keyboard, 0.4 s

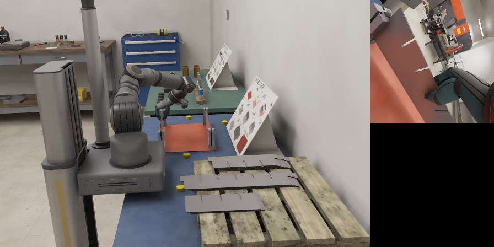R -130 563 1749, -11 94 32, -99 -9 -8, 0, tips 12 34 104, 20 45 105, 5 44 105. Base. Camera 1444, -1 32 95, 100 3 0

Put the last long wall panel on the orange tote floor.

> f20 w1 thumb 0 -3 1 index 0 1 1
